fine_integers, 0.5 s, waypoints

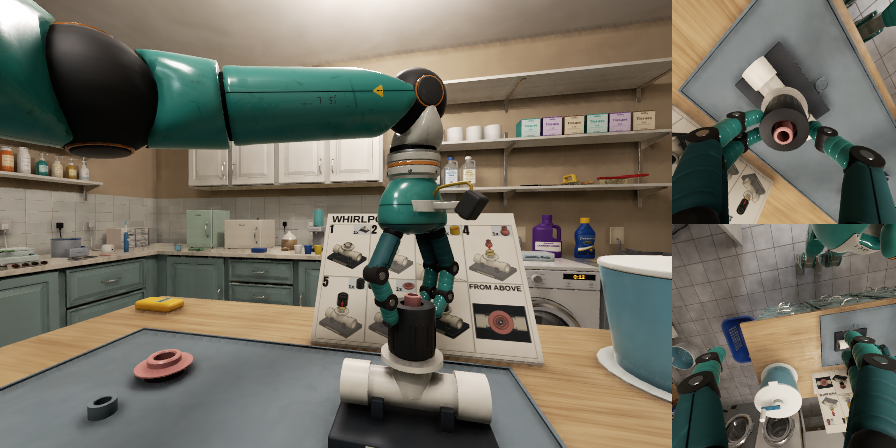R 320 -300 493, 1 0 -100, 0 100 0, 126, tips 0 -75 146, 12 74 147, -12 74 147. L 538 62 152, 1 0 -100, -80 60 0, 46, tips 0 33 146, 12 -30 146, -12 -29 146. Base. Head 20 1. Camera 193 31 255, 94 34 -2, 34 -94 0
32014,-30017,49310,28,31343,46,12610,0,-7489,14559,1151,7363,14674,-1151,7363,14674,53842,6240,15157,-14031,28030,2,4571,0,3313,14553,1151,-2990,14635,-1152,-2945,14642,0,0,0,3467,205

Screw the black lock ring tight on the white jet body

31995,-30034,49309,0,31415,0,12610,0,-7487,14559,1151,7360,14675,-1152,7360,14675,53934,6142,15274,-19605,24481,-79,5282,0,3758,14602,1151,-3444,14667,-1152,-3327,14681,-8,8,0,3441,198
